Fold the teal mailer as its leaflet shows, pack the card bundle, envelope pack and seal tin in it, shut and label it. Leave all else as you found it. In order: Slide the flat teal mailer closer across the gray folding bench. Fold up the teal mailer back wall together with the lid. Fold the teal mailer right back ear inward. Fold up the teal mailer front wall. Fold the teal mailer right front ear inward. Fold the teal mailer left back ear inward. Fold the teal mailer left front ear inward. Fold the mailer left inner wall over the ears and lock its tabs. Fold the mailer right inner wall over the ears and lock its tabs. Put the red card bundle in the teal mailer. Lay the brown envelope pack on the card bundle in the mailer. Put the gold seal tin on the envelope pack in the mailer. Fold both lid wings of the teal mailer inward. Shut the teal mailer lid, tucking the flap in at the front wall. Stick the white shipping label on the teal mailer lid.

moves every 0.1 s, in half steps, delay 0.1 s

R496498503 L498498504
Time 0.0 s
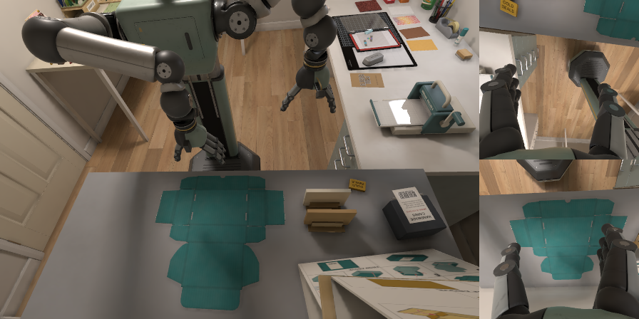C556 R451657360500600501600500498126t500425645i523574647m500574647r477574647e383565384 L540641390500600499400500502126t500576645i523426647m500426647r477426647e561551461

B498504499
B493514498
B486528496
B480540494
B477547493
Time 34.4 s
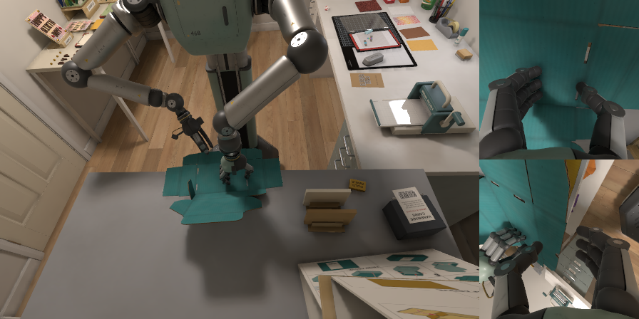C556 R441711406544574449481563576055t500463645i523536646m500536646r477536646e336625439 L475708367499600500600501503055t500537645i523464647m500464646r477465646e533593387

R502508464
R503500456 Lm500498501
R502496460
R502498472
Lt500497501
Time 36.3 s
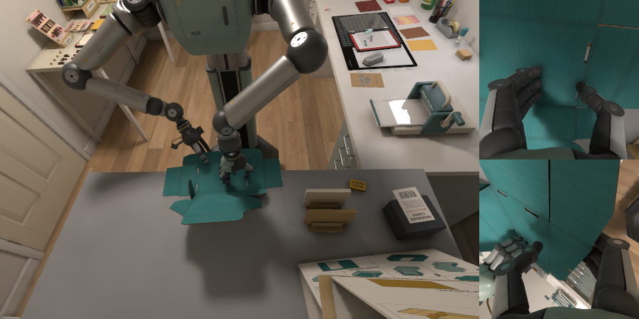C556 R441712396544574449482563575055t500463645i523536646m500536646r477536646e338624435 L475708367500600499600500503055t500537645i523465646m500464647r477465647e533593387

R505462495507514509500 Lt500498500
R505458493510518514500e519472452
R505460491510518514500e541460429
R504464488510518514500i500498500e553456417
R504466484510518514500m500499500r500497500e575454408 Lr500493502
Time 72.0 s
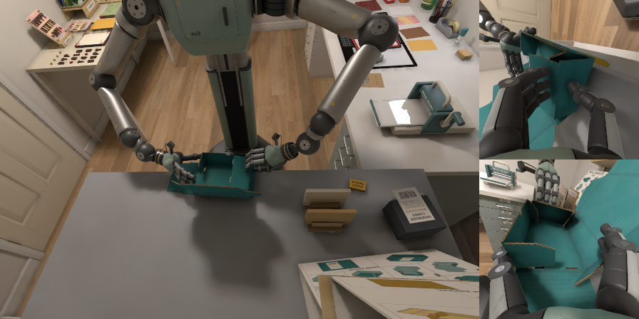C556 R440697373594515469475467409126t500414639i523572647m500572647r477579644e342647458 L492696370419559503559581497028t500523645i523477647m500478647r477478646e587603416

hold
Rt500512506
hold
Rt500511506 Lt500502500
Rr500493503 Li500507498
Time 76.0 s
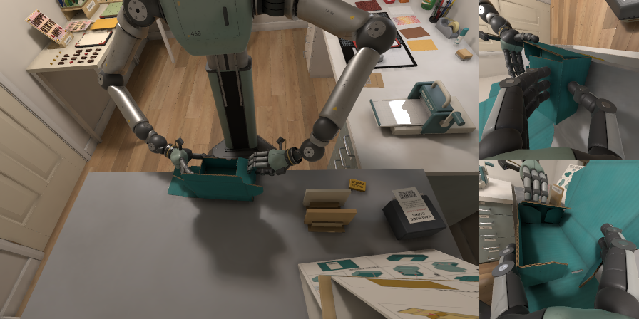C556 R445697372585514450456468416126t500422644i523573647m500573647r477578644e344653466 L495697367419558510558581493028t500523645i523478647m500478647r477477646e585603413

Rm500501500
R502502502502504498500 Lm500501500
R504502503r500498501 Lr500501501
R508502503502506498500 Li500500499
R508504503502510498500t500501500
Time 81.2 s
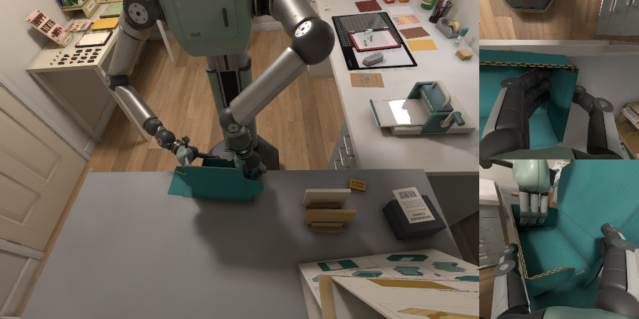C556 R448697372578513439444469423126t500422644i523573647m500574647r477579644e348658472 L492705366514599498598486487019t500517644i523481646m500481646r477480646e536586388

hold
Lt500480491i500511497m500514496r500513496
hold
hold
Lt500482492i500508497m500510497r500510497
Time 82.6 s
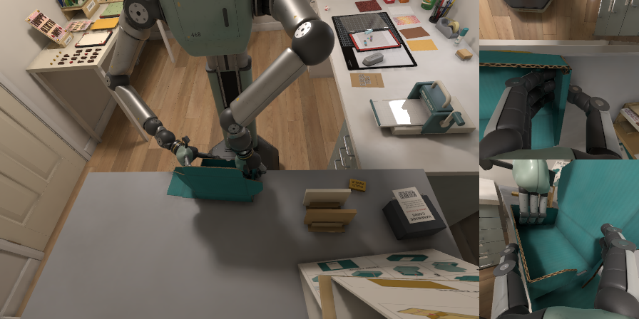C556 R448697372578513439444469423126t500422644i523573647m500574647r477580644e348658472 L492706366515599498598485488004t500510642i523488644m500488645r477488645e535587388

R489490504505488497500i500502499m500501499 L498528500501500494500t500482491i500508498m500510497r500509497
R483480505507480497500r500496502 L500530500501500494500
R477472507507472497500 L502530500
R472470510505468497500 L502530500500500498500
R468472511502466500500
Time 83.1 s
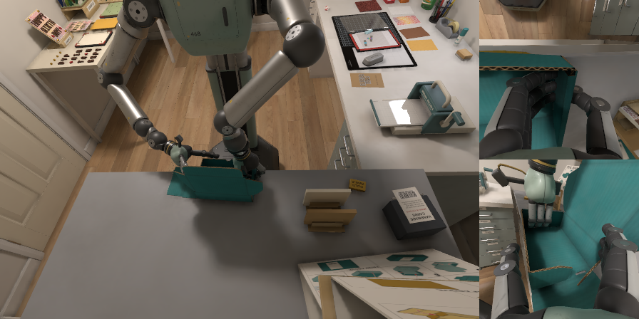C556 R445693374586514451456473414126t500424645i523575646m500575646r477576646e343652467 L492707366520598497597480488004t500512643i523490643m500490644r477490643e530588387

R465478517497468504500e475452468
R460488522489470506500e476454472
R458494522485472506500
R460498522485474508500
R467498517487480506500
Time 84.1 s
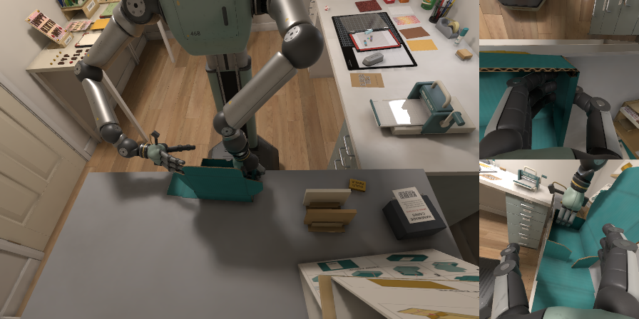C556 R428689383598517487495460409126t500424645i523575646m500575646r477575646e334636457 L492707365520598497597480487004t500512643i523490643m500490644r477490643e530588387

hold
hold
R502500498
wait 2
R499496496491496503500t500502500i500497500m500498500r500498500 L502520500
R495492491481492507500t500506500i500494500m500495500r500494500 L502516500
R488488486468488511500t500509500i500491500m500492500r500491500 L500510502
R482482483457484516500t500510500i500490500m500490500r500490500 L495506503
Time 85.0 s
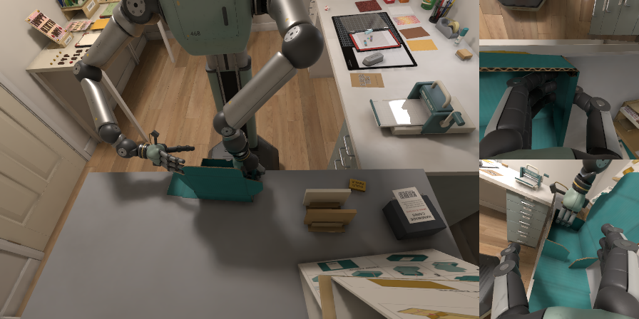C556 R428688382598519489498454411126t500426645i523572647m500573646r477573646e333635456 L492707365520598497597480487004t500512643i523490644m500490644r477490643e530588387

R478478483451480519500t500510500i500489500m500489500r500490500 L490504513500496500500
R478476484447478518500t500508500i500489500m500489500r500489500 L484504522500494500500
R476476484445478518500t500507500i500489500m500489500r500489500 L483506534500494498500
R476478484444478520500t500506499i500488500m500489500r500488500 L480504539500494498500
R482480485446478520500t500506499i500488500m500488500r500488500 L482504536500494500500
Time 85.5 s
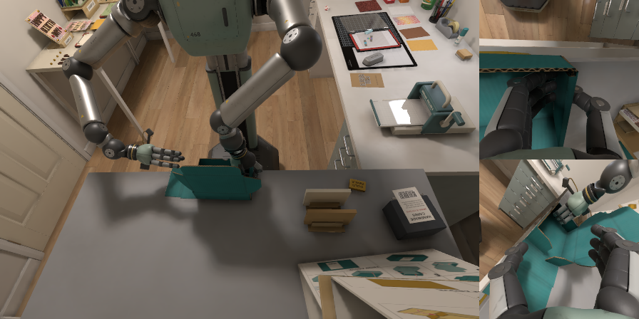C556 R421683377595530495522420444101t500439645i523556647m500557646r477557646e331626450 L489707369521598498597479491004t500512643i523490644m500490644r477490644e528589387

R486484486447478518500t500507499i500488500m500488500r500488500 L486506528502494500500
R496492485445476518500t500508500i500488500m500488500r500488500 L493506517
R506502487447474516500t500509500i500495500m500489500r500489500 L498504510500500500500
R514510486447470516500t500510500i500495500m500495500r500495500e512484463
R518516487447470516500t500511500i500496500m500495500r500496500 L501506506
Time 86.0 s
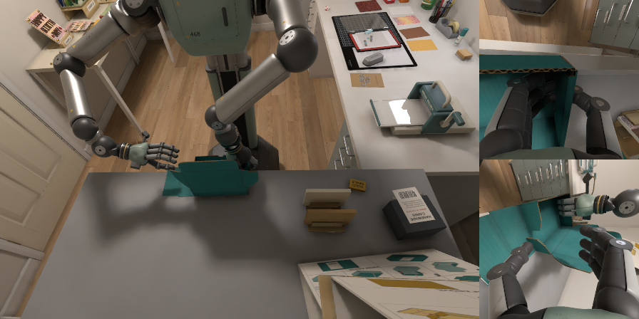C556 R419681372590544497544410503072t500449645i523540647m500539646r477538646e331618443 L485707374521598499598479495004t500512643i523489644m500490645r477490644e527590387

R520516487447470514500t500511500
R522518489449470514500t500501500i500499500m500499500r500499500
R522518489451472515500t500505500i500495500m500495500r500495500
R518514491455476513500t500501500i500499500m500499500r500499500
R513510494464480511500t500505500
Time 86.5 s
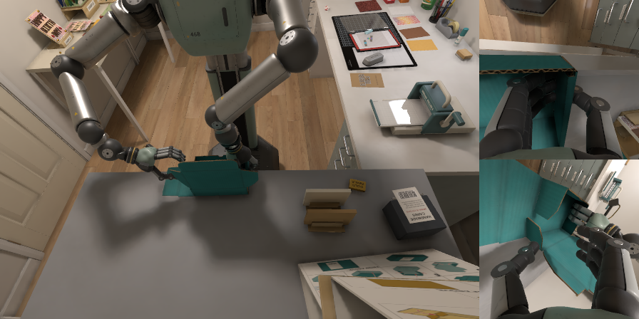C556 R423686369584554497548428551061t500457645i523536647m500536646r477536646e334617438 L485707374521598499598479495004t500512643i523489644m500490644r477490644e527590387

R510506498477486507500i500499500m500499500r500499500
R506502499490494502500t500510499i500496500m500496500r500496500
Rt500502500i500501500m500501500r500501500
hold
hold
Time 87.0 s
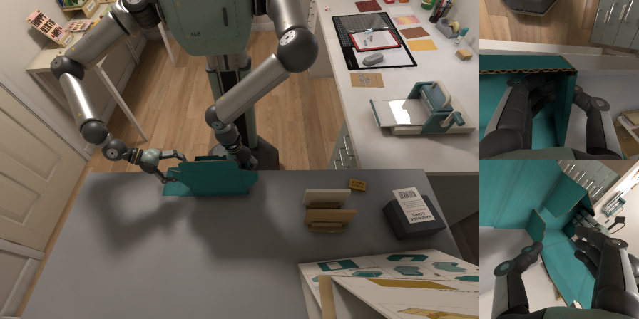C556 R425688367582557496544442568051t500465645i523534647m500533646r477533647e334617436 L485707374521598499598479495004t500512643i523489644m500490644r477490644e527590387

Ri500501500
R502500502
R501500504
hold
R501498504
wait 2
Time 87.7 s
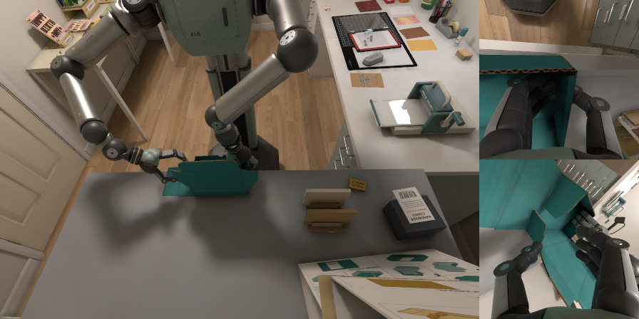C556 R425688368582557496544442568055t500463645i523535647m500535646r477535646e334617436 L485707374521598499598479495004t500512643i523489644m500490644r477490644e527590387

hold
R502508498
R505518497498498502500 L501508504
R510526500498496502500 L501510504
R517530505500496500500 L501512504
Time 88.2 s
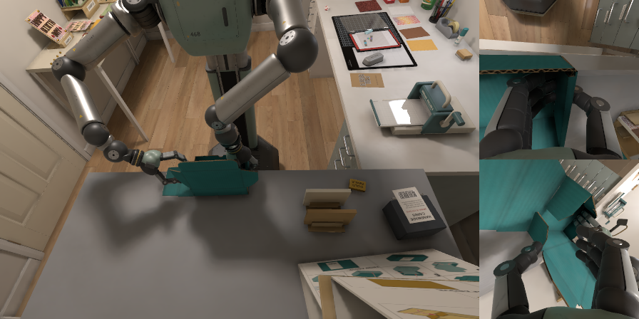C556 R425690367582557496544443569055t500463645i523535647m500535646r477535646e335618435 L485707374521598499598479495004t500512643i523490644m500490644r477491644e527590387

R530526513
R544516519
R556510517500508500500
R563508510500516500500
R563508496500524500500
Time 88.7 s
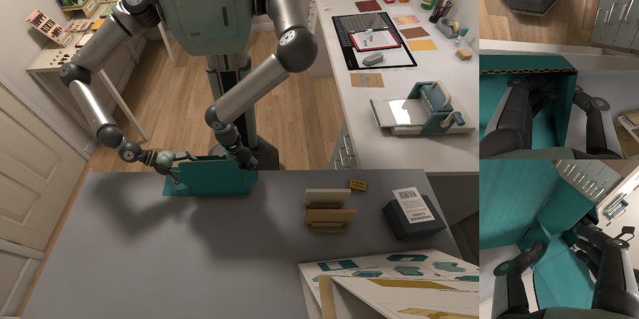C556 R436696371582557494545442568055t500463645i523535647m500535646r477535646e338623434 L485707374521598499598479495004t500512643i523490644m500490644r477491644e527590387

R560508479500530500500
R550508467500532500500
R538504463498530500500e520520491
R527502472498522500500
R515500482500512500500
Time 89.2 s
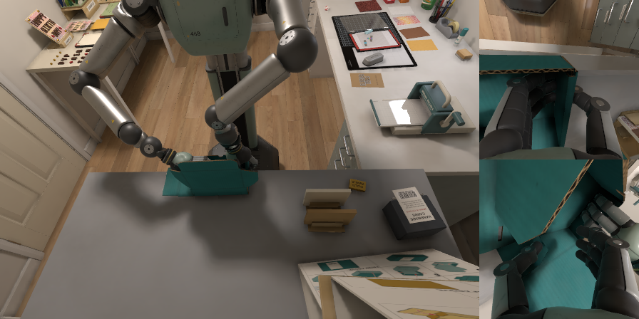C556 R449698363577557473562442553055t500463645i523535647m500535646r477535646e342630434 L485707374521598499598479495004t500512643i523490644m500490644r477491644e526590387

R505496495
R500490502
R494476515500494500500
R490458527500486500500
R487438532505484497500
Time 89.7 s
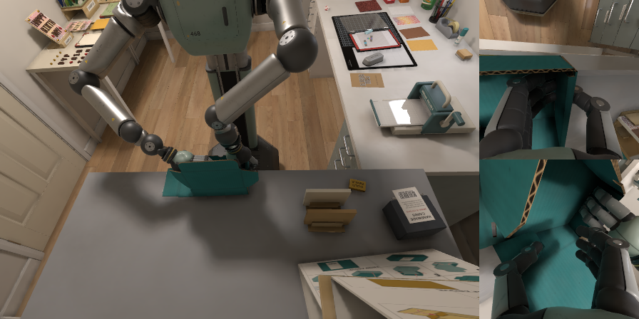C556 R449693365578557474561442554055t500463645i523535647m500535646r477535646e341628434 L485707374521598499598479495004t500512643i523490644m500490644r477491644e526590387

R485430534509486495500
R488438526509490495500
R495460517507494497500
R499480508
hold
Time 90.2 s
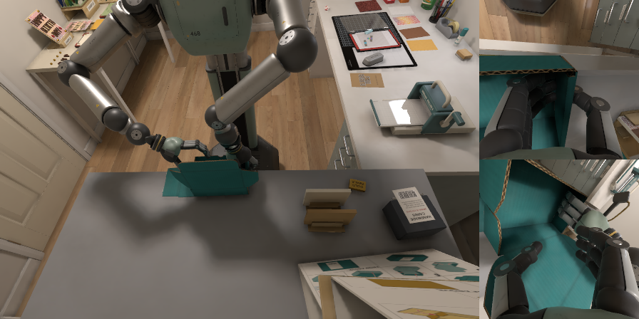C556 R446680370581556483555437555055t500463645i523535647m500535646r477535646e336622436 L485707374521598499598479495004t500512643i523490644m500490644r477491644e526590387

R502498500
hold
Li500508497
hold
hold
R502498500
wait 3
R495498509505506497500t500504500i500496500m500497500r500497500 L501510504
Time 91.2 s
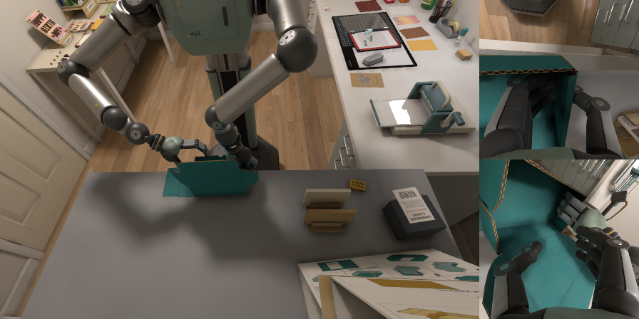C556 R446680370581556484555437555055t500463645i523535647m500535646r477535646e336621436 L485707374521598499598479495004t500512643i523490644m500490644r477491644e526590387

R485498520509512493500t500507500i500493500m500493500r500493500 L500508502
R470500534514518488500t500510500i500490500m500490500r500490500 L500506502
R463498545519524483500t500511500i500489500m500489500r500489500 L500504502500504500500
R458498550521526481500t500507499i500497500m500497500r500497500 L501504504500506500500
R460498548521526483500t500501500i500499500 L501504506500508500500
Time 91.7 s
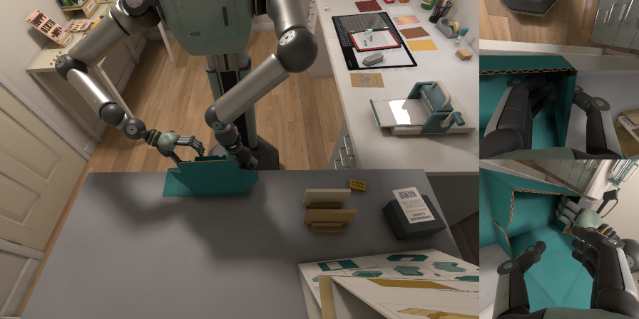C556 R440680377583551478555427540039t500470645i523527647m500527646r477527647e330621447 L485707374521598499598479494004t500512643i523489644m500490644r477491644e526590387

R470498536514520488500t500502500i500498500m500498500r500498500 L503504507500508500500
R484498522509512491500t500504499i500497499 L503504507500508500500
R497498510t500513496i500493498m500493498r500492498
Rt500502500i500498500m500499500r500498500
R502500502t500502500i500499500m500498500r500498500
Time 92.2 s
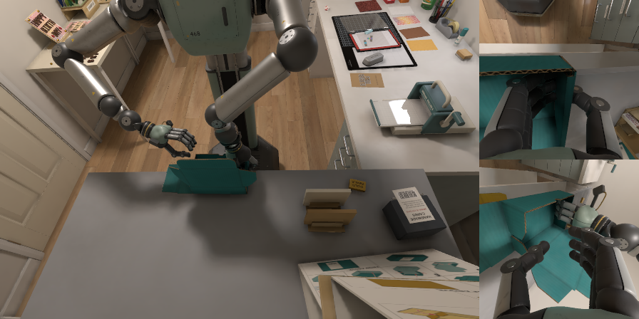C556 R433679385584545471552417522029t500477644i523523646m500523646r477523646e325617459 L485707375520598497597479489004t500512643i523489644m500490645r477491644e527589387

R502500502t500506499i500496500m500496500r500496500
Rt500497501i500501500m500500501r500500501
hold
R499504506502502498500 L504504503500500500500t500490495i500504498m500504498r500503499
R492512515505506495500m500501500 L504502503502500502500t500501500i500501500m500501500r500501500
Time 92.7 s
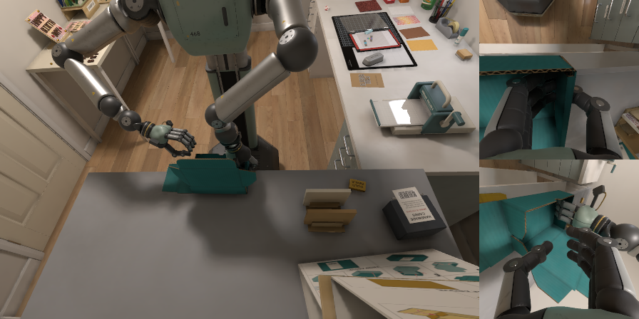C556 R433679385584545471552417522024t500479644i523521646m500521647r477520647e325617459 L485707375520598497597479488004t500512643i523489644m500490645r477491644e527589387

R481524531507512491500r500501500 L504502501501498506500i500499500m500499500r500499500
R468536548512518486500 L505502497501498508500
R462546561517522480500 L503500494500498510500t500500499i500498500m500498500r500498500
R457554566520524477500 L501498492500496514500t500501500
R455556566520524477500 L502490490502496514500t500505500i500495500m500494500r500494500
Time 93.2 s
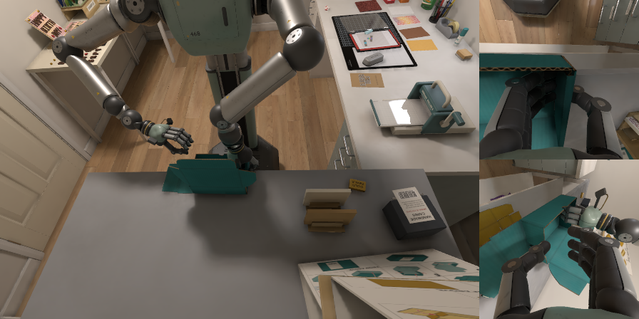C556 R426687394585539464544411507028t500477645i523522646m500522647r477522647e322615468 L485707374515599499598485490008t500514644i523488644m500488645r477489644e531589387

R458552560517524480500 L502476490502496514500t500510501i500492501m500491501r500489501e538480506
R468540550513518484500 L501454492500498514500t500511501i500492502m500491502r500488502
R478528535510512489500 L503434494500500514500t500507501i500494502r500493502
R491514519505506495500 L507430493502500512500m500496501
R499504508 L515440492502500510500i500498501
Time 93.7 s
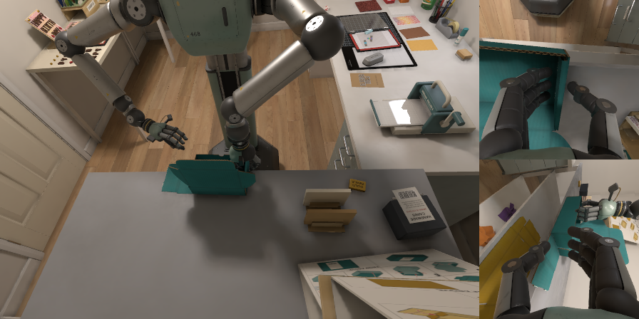C556 R416699408583531454528405486028t500477645i523522646m500522647r477522647e321615476 L485698371501600499600499492027t500524644i523480646m500479646r477478646e543583389

R502500502 L521464493501500508500
L523486493501500508500
L521506495i500499500
L514518498500500502500
L508522499
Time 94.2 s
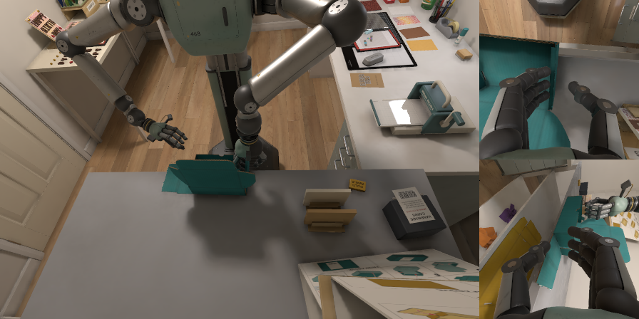C556 R415700409583531454527405486028t500477645i523522646m500522647r477522647e321616477 L490690369494600501599506492029t500524645i523478647m500477646r477477646e553580393

R502498502500502500500 L504522501e496508497
L502522502r500499501
R502500500 L506528501
L508530501r500496503
L510530502r500495504
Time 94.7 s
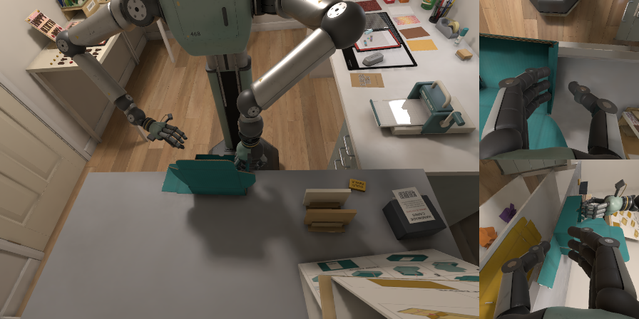C556 R415700409583531453527405485028t500477645i523522646m500522647r477522647e321616477 L489694369492600499599508491029t500524645i523478647m500477646r477480643e554582393

L510530502505498497500
Lr500492507
Lr500491508
Lr500490509
Lr500489509
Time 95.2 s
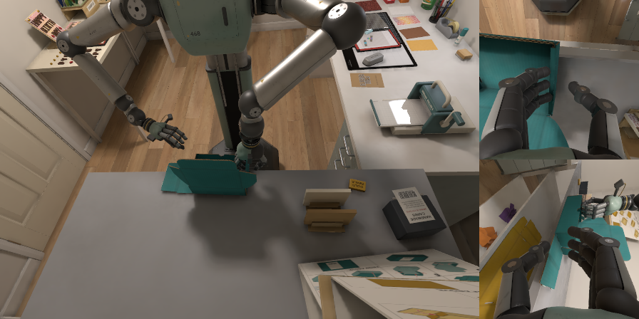C556 R415700409583531453527405485028t500477645i523522646m500522647r477522647e321616477 L489694369491600499599509491029t500524645i523477647m500477646r477482641e554582393

Lr500488509
Lr500487509
R503498496 Lr500486509
Lr500485509
hold
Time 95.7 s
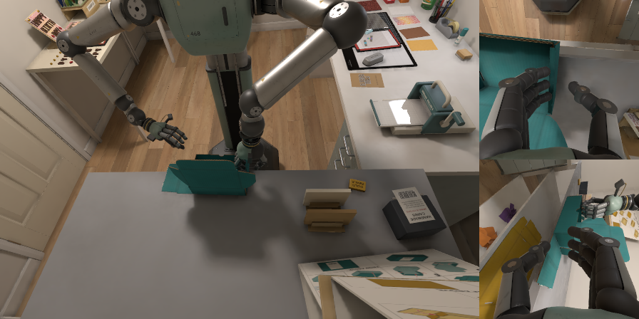C556 R415700409583531453527405485028t500477645i523522646m500522647r477522647e321616477 L489694369490599498599510491029t500524645i523477647m500477646r477481644e555582393

R501500496
Lr500484507
L510532500t500502500i500498500m500498500r500481507
L510522500t500506500i500494500m500494500r500476506
L509508497505502493500t500508500i500492500m500492500r500472506
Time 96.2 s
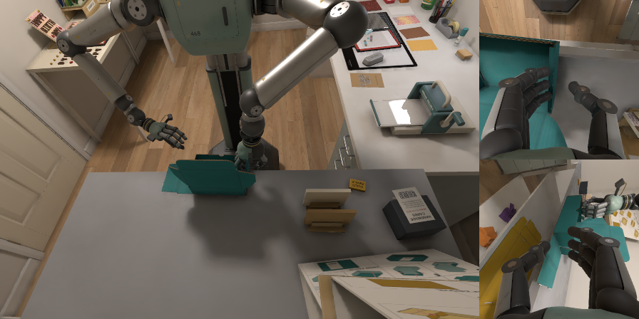C556 R415700409583531453527405485028t500477645i523522646m500522647r477522647e321616477 L490693369490599498599510492031t500525645i523477647m500477646r477480645e555582393

L499490494505514493500i500494500r500472504
L488474496503530494500t500504500r500485501
L480466501499550496500r500506497e465464493
L474476508497570495500r500514496e455462491
L471488508495582495500r500512497
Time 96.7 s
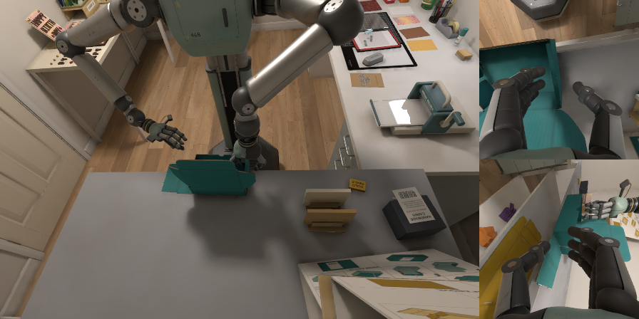C556 R415700408583531453527405485028t500477645i523522646m500522647r477522647e321616477 L487689367494600501593506463045t500532645i523470647m500469646r477460649e551577392

L471496506495586495500r500507498
L469496503496588497500
L469498505496586497500e448480494
L471506506496584497500e444480495
L473514504496578497500e461508492
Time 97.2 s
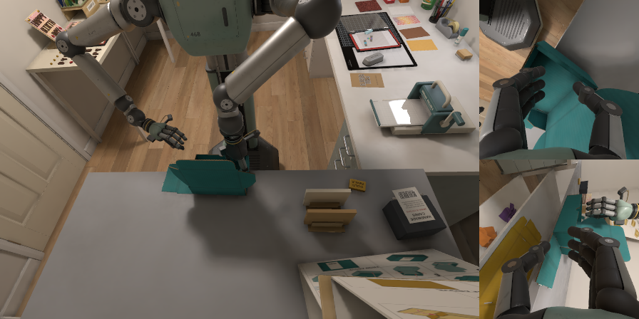C556 R415700408583531453527405485028t500477645i523522646m500522647r477522647e321616477 L478688368499600500537500407045t500532645i523470647m500469646r477469647e537571390

L479534503498566500500e471532489
L486554500498548500500e482552487
L494568501498528500500e486564488
L498572500500512502500e489564490
L500560500
